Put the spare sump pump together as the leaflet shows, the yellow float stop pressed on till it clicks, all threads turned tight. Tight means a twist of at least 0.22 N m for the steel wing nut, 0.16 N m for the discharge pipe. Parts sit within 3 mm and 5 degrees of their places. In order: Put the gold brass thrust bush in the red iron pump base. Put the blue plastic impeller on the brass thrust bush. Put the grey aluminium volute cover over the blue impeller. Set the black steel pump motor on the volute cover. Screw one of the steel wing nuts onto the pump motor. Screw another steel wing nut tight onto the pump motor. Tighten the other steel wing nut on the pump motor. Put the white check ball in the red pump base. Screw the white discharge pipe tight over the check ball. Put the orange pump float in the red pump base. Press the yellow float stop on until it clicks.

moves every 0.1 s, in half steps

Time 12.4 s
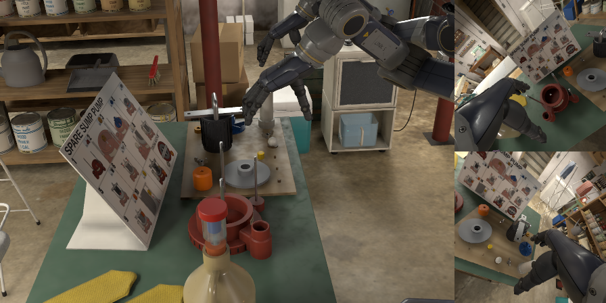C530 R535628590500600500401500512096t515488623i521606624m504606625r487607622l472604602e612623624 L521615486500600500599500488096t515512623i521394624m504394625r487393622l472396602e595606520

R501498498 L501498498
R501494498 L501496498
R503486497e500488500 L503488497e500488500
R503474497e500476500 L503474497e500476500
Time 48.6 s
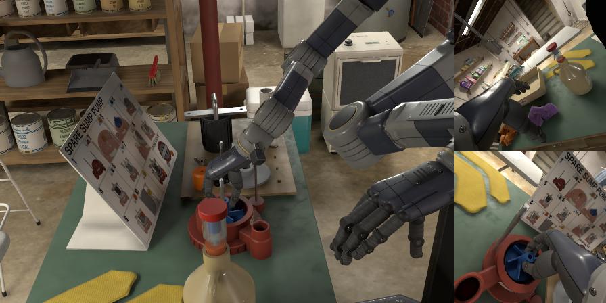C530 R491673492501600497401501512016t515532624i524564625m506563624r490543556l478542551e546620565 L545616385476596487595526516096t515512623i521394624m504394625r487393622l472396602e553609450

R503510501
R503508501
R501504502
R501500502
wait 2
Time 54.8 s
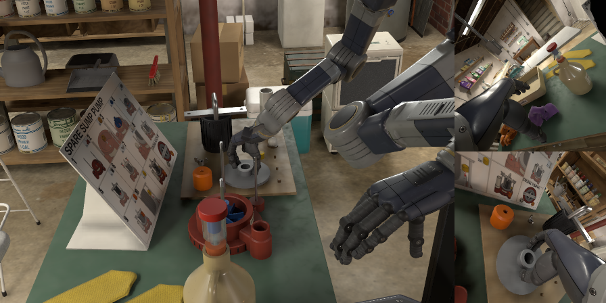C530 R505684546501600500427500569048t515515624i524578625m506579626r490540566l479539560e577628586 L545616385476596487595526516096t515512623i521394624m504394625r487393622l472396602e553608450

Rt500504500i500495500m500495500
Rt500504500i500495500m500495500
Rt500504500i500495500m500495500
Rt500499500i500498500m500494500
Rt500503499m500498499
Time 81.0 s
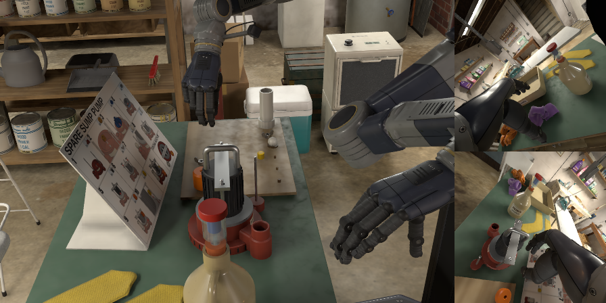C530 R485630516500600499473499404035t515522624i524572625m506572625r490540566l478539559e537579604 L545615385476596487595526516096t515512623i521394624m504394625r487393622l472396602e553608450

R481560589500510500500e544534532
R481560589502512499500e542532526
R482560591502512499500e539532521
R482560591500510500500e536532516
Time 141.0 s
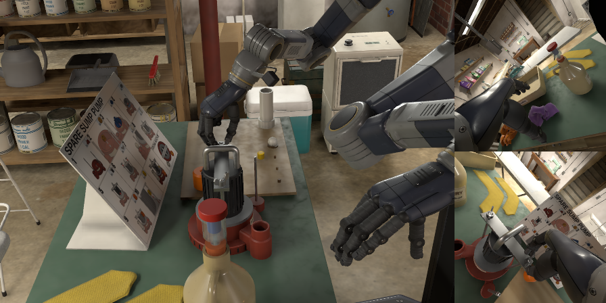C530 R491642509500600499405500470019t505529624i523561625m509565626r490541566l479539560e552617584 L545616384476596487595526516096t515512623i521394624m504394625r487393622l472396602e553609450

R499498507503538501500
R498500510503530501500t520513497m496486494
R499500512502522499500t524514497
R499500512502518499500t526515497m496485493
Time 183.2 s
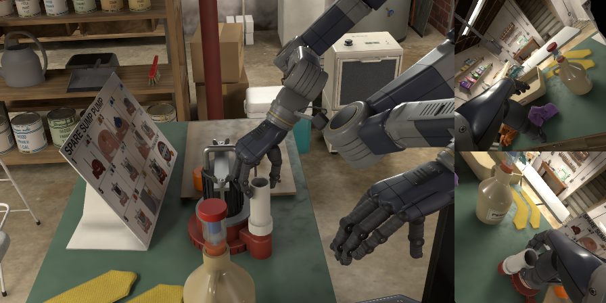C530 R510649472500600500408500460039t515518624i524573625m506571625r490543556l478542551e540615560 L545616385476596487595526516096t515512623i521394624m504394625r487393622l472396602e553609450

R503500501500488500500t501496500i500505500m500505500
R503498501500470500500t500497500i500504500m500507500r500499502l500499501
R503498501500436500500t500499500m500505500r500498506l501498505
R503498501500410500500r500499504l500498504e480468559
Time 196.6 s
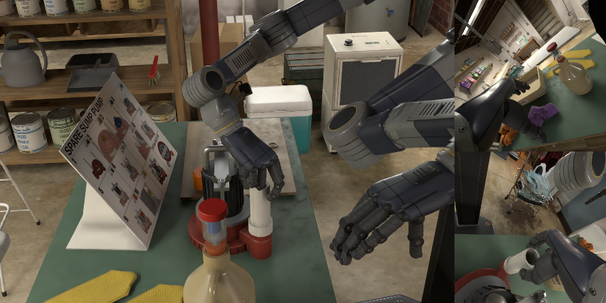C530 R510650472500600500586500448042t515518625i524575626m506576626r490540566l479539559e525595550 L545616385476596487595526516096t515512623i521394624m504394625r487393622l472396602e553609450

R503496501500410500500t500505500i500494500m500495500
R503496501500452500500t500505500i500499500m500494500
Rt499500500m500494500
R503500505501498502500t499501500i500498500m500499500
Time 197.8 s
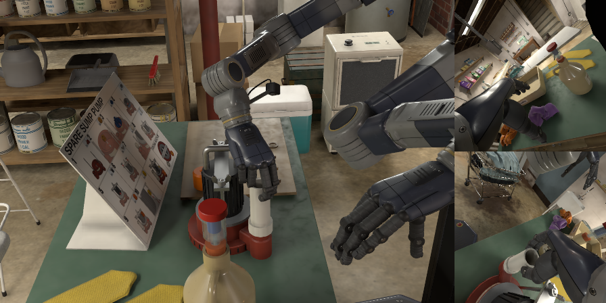C530 R510650472500600500535500406034t515522624i524571625m506571625r490540560l479540554e529601563 L545616385476596487595526516096t515512623i521394624m504394625r487393622l472396602e553609450

R501500502500598500500e541546553
R499500503500594500500t503522494r500501498l500501498
R501500502501594502500
R501500502501594502500
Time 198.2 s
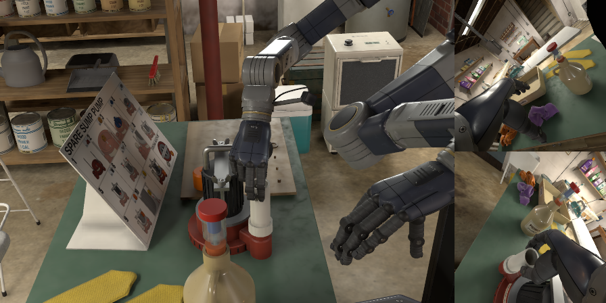C530 R510650472500600500466500406034t516522624i524572625m506571625r491541558l479541552e537610571 L545616385476596487595526516096t515512623i521394624m504394625r487393622l472396602e553609450

R501500502500596500500m500489497r499501499l500501499
R501500502500600500500
R501500502501604502500t502521495m500490497
R501500502501580502500t501510498i499494499m500495499
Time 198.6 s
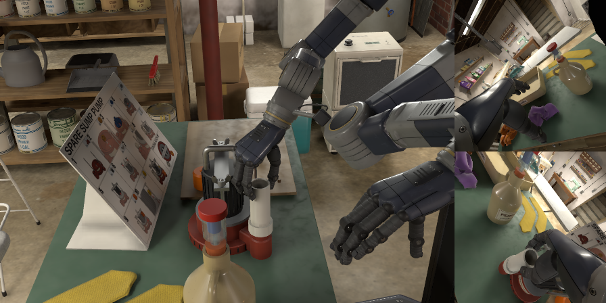C530 R510650472500600499412500453034t516521624i524571625m506571625r490541557l478541551e544618562 L545616385476596487595526516096t515512623i521394624m504394625r487393622l472396602e553609450

R501500502503538501500t499500500i500501500m500501500r501500501l500499500
Rt500499500i500502500m500502500
Rt500498500i500503500m500503500
R502500504500492500500t501497500i500504500m500504500
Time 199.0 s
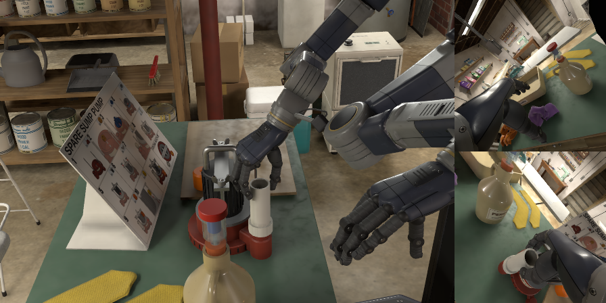C530 R510650472500600500408500461040t516518625i524574626m506573625r491541558l478541552e544619558 L545616385476596487595526516096t515512623i521394624m504394625r487393622l472396602e553609450

R501498502500480500500t500496500i500505500m500505500r500499502l501500502e495494518
R503498501500452500500i500503500l501499505
R503500501500420500500t499499500r499499506e484480554
R502500504499402498500
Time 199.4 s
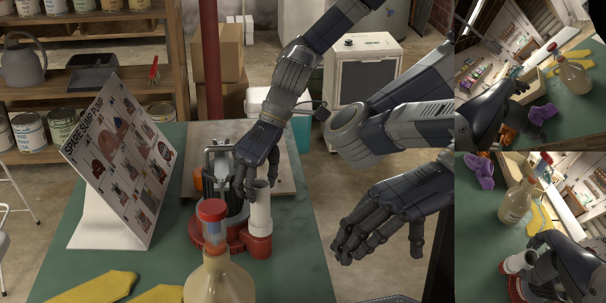C530 R510650472500600501434501425047t515515625i524578626m506578625r490540562l479540556e542617565 L545616384476596487595526516096t515512623i521394624m504394625r487393622l472396602e553609450

R500498504497400499500l500500502
R501498502497402499500r500500502l500500502
R502498499500406500500r500500502
R502496499499406498500l500500502
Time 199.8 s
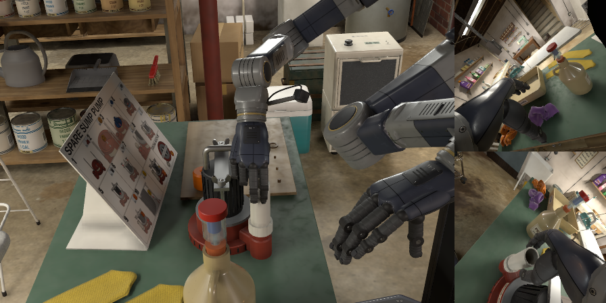C530 R510650472500600501500501400047t515516625i524578626m506578625r490540565l478539558e535607570 L545616385476596487595526516096t515512623i521394624m504394625r487393622l472396602e553609450

R502496499497402499500
R503498501497400499500
R504498500499396498500
R504498500499394498500t500505500i500495500m500496500e468446398
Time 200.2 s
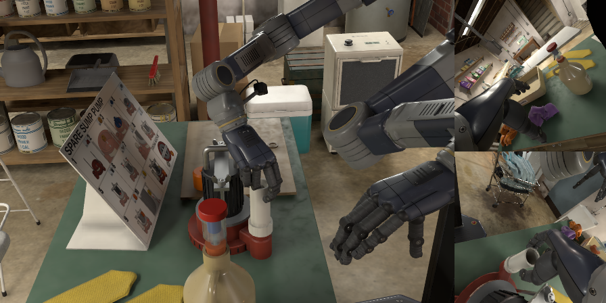C530 R510650472500600501569500428047t515516625i524578626m506578625r490540566l478540559e527599557 L545616385476596487595526516096t515512623i521394624m504394625r487393622l472396602e553609450

R504498498497394499500m500495500
R503496501498402501500t500505500i500494500
R503496501500438500500t500505500i500494500m501495500
Rt500499500i500499500m501495500
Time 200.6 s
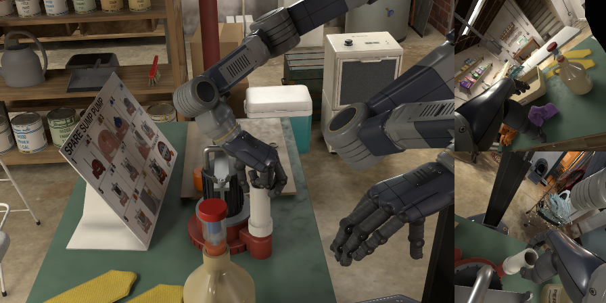C530 R510649471501600500597499477037t516520625i524572626m506572625r490540566l478540559e525589537 L545616384476596487595526516096t515512623i521394624m504394625r487393622l472396602e553609450

R503500505501496502500m500495500
R501500506501502502500t499509498i499495499m500498499
R500500504500512500500t500518496i499491498m500495498r500500497l501500498
R500500504500528500500t501519496i499491498m500494497
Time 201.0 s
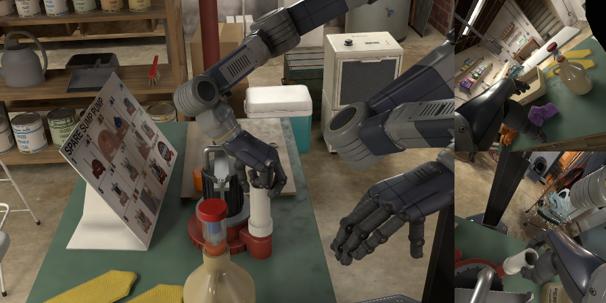C530 R510650472500600500596500471035t514521624i524571625m506571625r490540564l479540558e525590537 L545616384476596487595526516096t515512623i521394624m504394625r487393622l472396602e553609450

R502500504501560502500t502516497r500500497l501500497e498526570
R502500504501590502500r500500497
R502500504498604501500t503516497m500492498l501500498e517548609
R500500504498606501500t503518496i498490498m500491498r500500497l500500498
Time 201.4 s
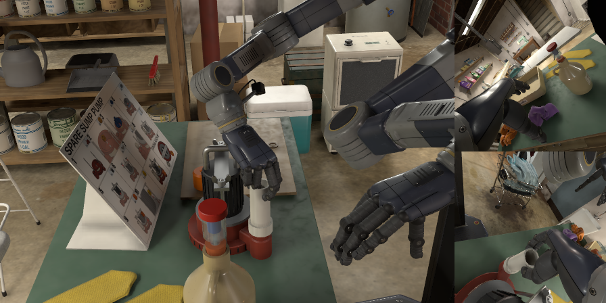C530 R510650472500600500558500418034t514522624i524571625m506572625r490540561l479540556e526598556 L545616385476596487595526516096t515512623i521394624m504394625r487393622l472396602e553609450

R501500502500606500500t503520495i498489497m499490497l500500498
R501502502500604500500t504521494i498488497r500501497l500500498e546554558
R502502504500598500500l500501498
R501500502501594502500t503521495m500490497r500501498l500501498
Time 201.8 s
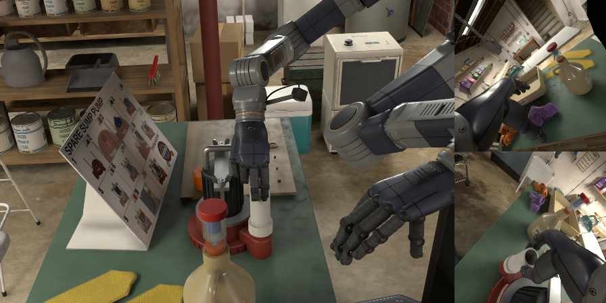C530 R510650472501600500486500401034t516522624i524572625m505571625r490540558l479540553e535608570 L545616385476596487595526516096t515512623i521394624m504394625r487393622l472396602e553609450

R501500502501594502500
R501500502500596500500r500501499l500501498
R501500502500600500500
R501500502501604502500
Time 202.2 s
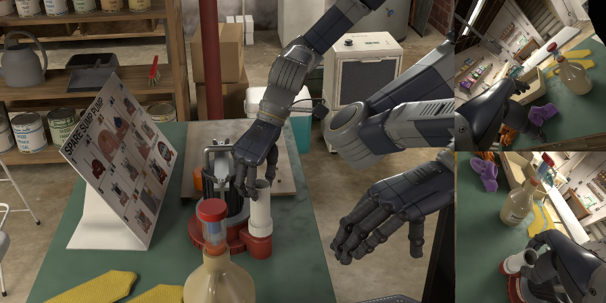C530 R510650472501600499423500436034t516522624i524571625m506571625r490541557l478541551e543617566 L545616385476596487595526516096t515512623i521394624m504394625r487393622l472396602e553609450

R501500502501586502500r499501499
R501500502501544502500
hold
R501500502500502500500
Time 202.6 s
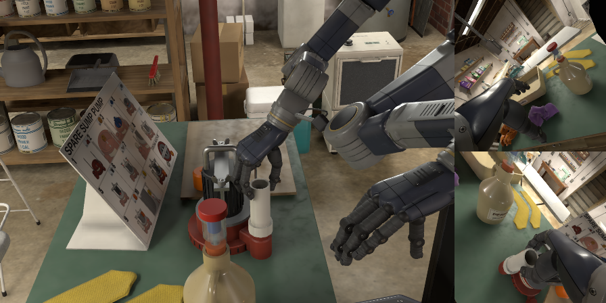C530 R510650472500600499408500461034t516521624i524571625m506570625r490542556l478541551e545620558 L545616384476596487595526516096t515512623i521394624m504394625r487393622l472396602e553609450

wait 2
R501500502t501512498i499494499m500495499
Rt500501500i500499500m500499500
Rt500499500i500501500m500501500
R501500502500498500500t500498500i500503500m500503500
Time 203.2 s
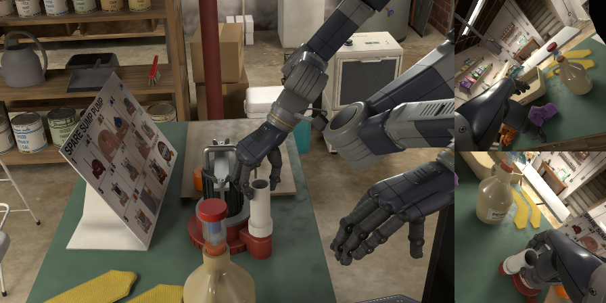C530 R510650472500600499408500461037t516519625i524572625m506571625r490542556l478541551e545620558 L545616384476596487595526516096t515512623i521394624m504394625r487393622l472396602e553609450

R502500504500488500500t500497500i500504500m500504500
R502498504500472500500t500496500i500505500m500505500r500499502l500499501
R503498501500440500500m500504500r500500504l500499504e489486541
R503500501500410500500r500499503l501498506
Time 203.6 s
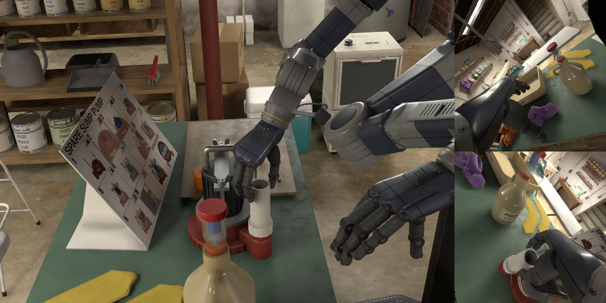C530 R510650472500600500426501433046t516515625i524577625m506577625r490542559l478540553e544618563 L545616384476596487595526516096t515512623i521394624m504394625r487393622l472396602e553609450

R501498502500400500500t499500500r500499506
R501498502498402501500l500500502
R501498502497402499500r500499504l500500502
R501498502499402498500m501501500r500500502
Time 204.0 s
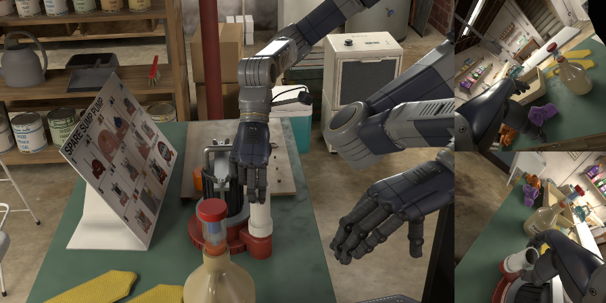C530 R510650472500600501491501400047t515516625i524577625m506577625r490540564l478540557e537610570 L545616385476596487595526516096t515512623i521394624m504394625r487393622l472396602e553609450

R502496499499402498500r500500502
R504496498497400499500l501500502
R504496498497398499500
R503496501497396499500
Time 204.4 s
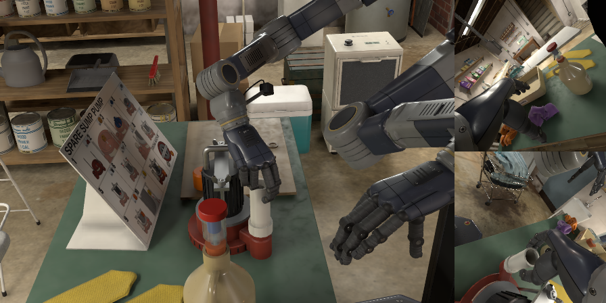C530 R510650472500600500561500421047t515516625i524577625m507578625r490540566l479539559e529601560 L545616385476596487595526516096t515512623i521394624m504394625r487393622l472396602e553609450

R503498501499394498500t500506500i500495500m500495500e472442391
R504498500500392500500
R504496498498416501500i500495500m500495500
R503496501500460500500t500505500i500495500m500495500
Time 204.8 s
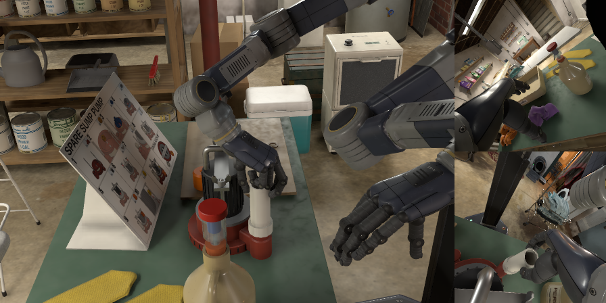C530 R510650471501600499597499476038t515519625i524573625m507573625r490540566l479539559e525590538 L545616384476596487595526516096t515512623i521394624m504394625r487393622l472396602e553609450

Rt500501500i500499500m500495500
Rm500498500
R503502505501508502500t500510498i499496499m500497499r500500499l500500499
R502502504500518500500t501518496i499491498m499494497r500500497l500500497
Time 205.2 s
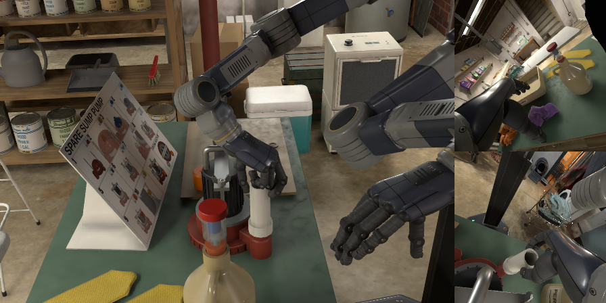C530 R510650472500600500597500474036t515520625i524572625m507572625r490540565l479539559e525590537 L545616384476596487595526516096t515512623i521394624m504394625r487393622l472396602e553609450

R500500504500542500500t502524494i499489498m499490497e498518550
R502500504501576502500m499490497r500500497
R502500504501600502500i498488498m500489497r500500497l501501498e512548607
R502500504498606501500l501501498
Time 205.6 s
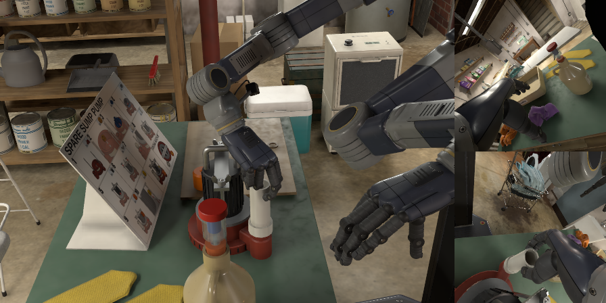C530 R510650472500600501565501424034t514522624i524571626m506571625r490540561l479540556e526597553 L545616385476596487595526516096t515512623i521394624m504394625r487393622l472396602e553609450

R502500504498604501500t504522494i498488497r500500497l501501498
R499500503500602500500r500501497l500500498e533536573
R499502503500598500500
R501502502501594502500r500501497l500500498
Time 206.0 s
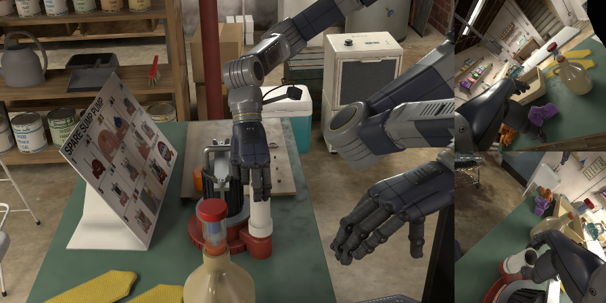C530 R510650472500600500496500400034t515522624i524571625m506571625r490541559l479540553e533606570 L545616384476596487595526516096t515512623i521394624m504394625r487393622l472396602e553609450

R502500504501594502500
R501500502500594500500
R501500502500596500500r500501499l500501499
R501500502503602501500
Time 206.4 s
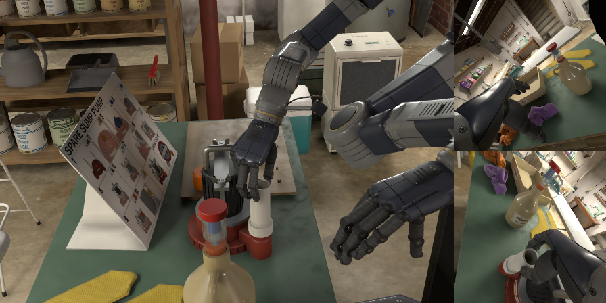C530 R510650472501600499432500427034t515522624i524571625m506571625r490542557l478541552e541614569 L545616385476596487595526516096t515512623i521394624m504394625r487393622l472396602e553609450

R501500502503602501500t502519496i498490498m500491497e513524431
R501500502501570502500t501508499i499496499m500496499
R501502502501530502500t500499500i500501500m500501500r500499500l500499501
Rt500499500i500502500m500502500
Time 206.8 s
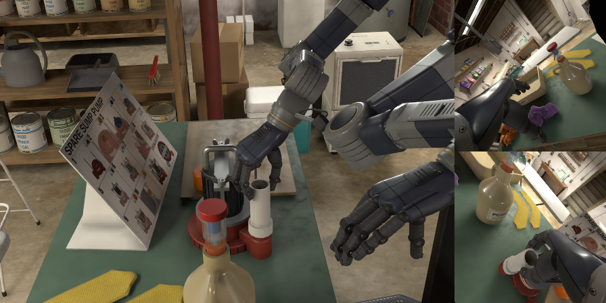C530 R510650472500600499408499461037t515519625i524572625m506572625r490541557l478541552e543618559 L545616384476596487595526516096t515512623i521394624m504394625r487393622l472396602e553609450

R502500504502500499500t501498500i500504500m500504500
R501498502502490499500t501497500i500504500m500504500
R501498502500476500500t500496500i500504500m500505500r500499502l501499502
R503500501500446500500t500498500i500503500m500503500r500499506l501498503
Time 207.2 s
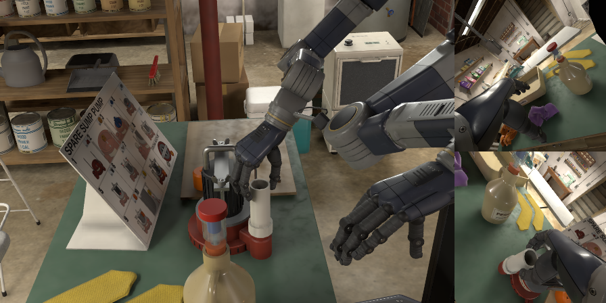C530 R510650472500600500414500449046t515516625i524577625m506577625r490540558l478540553e543618561 L545616384476596487595526516096t515512623i521394624m504394625r487393622l472396602e553609450

R503500501500414500500r500500505l501499505e481474556
R501498502500402500500r500500503
R500498504499404498500r500500502l500500503
R501498502499406498500r500500502
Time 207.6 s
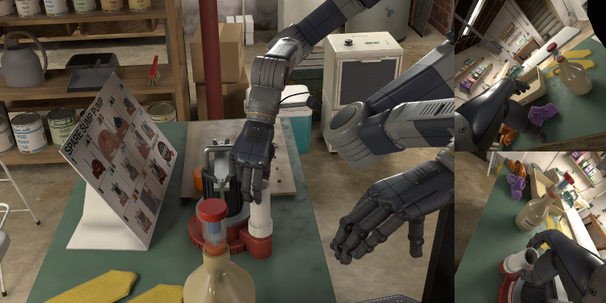C530 R510650472500600501468501405047t516516625i524578625m506578625r490540563l479539558e537610571 L545616385476596487595526516096t515512623i521394624m504394625r487393622l472396602e553609450

R501498502497408499500r500500502l500500502
R502496499497406499500r500500502
R502496499497402499500r500500502
R504496498497400499500
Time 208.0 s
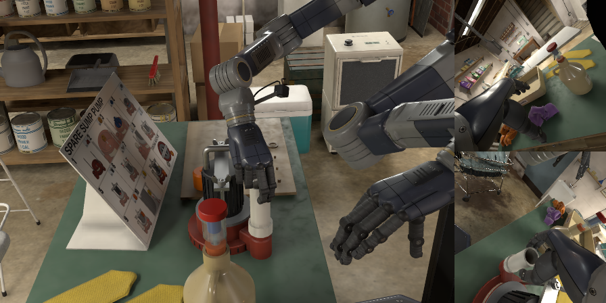C530 R510650472500600500538500408047t516516625i524578625m506578625r490540565l478539559e530602566 L545616385476596487595526516096t515512623i521394624m504394625r487393622l472396602e553609450

R504498500499396498500
R503498501500394500500t499506500i500495500m500495500e471448394
R503498501500394500500
R504496500500404500500i500495500m500495500
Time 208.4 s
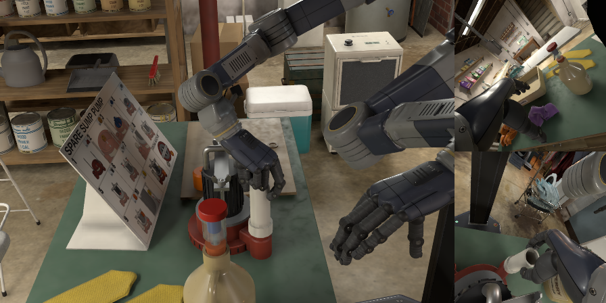C530 R510650472500600500592500462039t515520625i524574625m506574625r490540566l478539559e524592545 L545616384476596487595526516096t515512623i521394624m504394625r487393622l472396602e553609450

R504496500499442498500t500505500i500501500m500501500
R502496504500480500500t500505499i500498500m500498500
Rt501513497i499494499m500495498r500501498l501500498
R503500505501502502500t501521494i499490498m500490497r500500497
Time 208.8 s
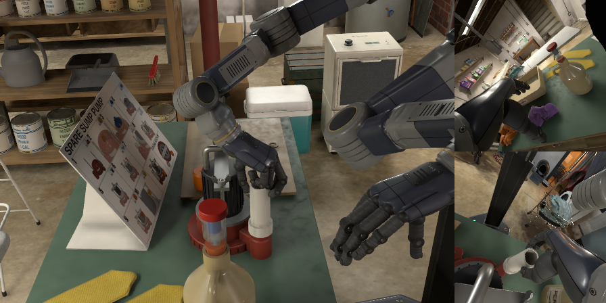C530 R510650472500600500597500478036t515522624i524573625m506572625r490541565l479539558e525589536 L545616385476596487595526516096t515512623i521394624m504394625r487393622l472396602e553609450

R504500503500514500500t502522494i499490498m500490497l501500497
R503500501500532500500t502522494i499489498m500490497r500500497e495510536
R504500503501564502500r500500497l501500497
R502500504501592502500
